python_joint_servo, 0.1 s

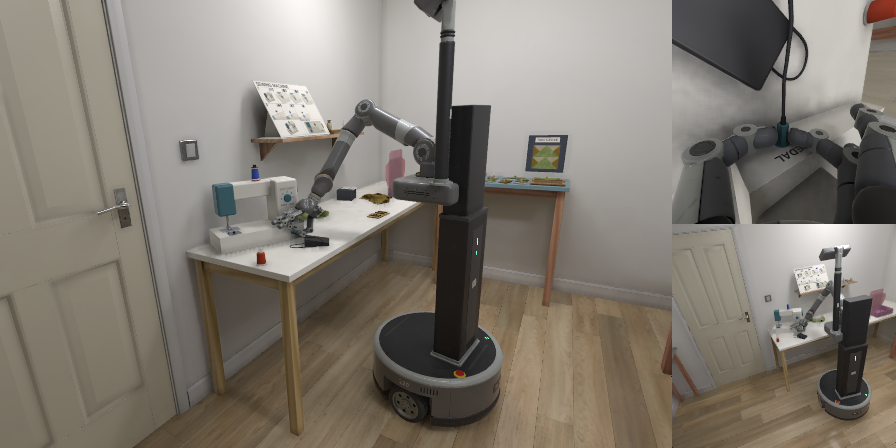R joints 8 59 37 110 -49 -3 -14, 564 355 39, 19 58 -79, 22 76 61, 11, tips 0 -20 157, 30 95 177, 0 15 160, -30 100 175. Torso joints 772. Base. Camera -648 1465 533, 63 -73 -27, -76 -64 -3
arm.servo_j([0.145, 1.033, 0.653, 1.924, -0.861, -0.054, -0.248])
arm.gripper.move(0.011)
arm.move_thumb(0.000, -0.020, 0.157)
arm.move_index(0.030, 0.095, 0.177)
arm.move_middle(0.000, 0.015, 0.160)
arm.move_ring(-0.030, 0.100, 0.175)
torso.move(0.772)
base.move(0.000, 0.000, 0.000)

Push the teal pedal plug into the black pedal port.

arm.servo_j([0.147, 1.035, 0.655, 1.924, -0.864, -0.052, -0.251])
arm.gripper.move(0.033)
arm.move_thumb(0.000, -0.030, 0.158)
arm.move_index(0.030, 0.112, 0.167)
arm.move_middle(0.000, 0.027, 0.160)
arm.move_ring(-0.030, 0.115, 0.165)
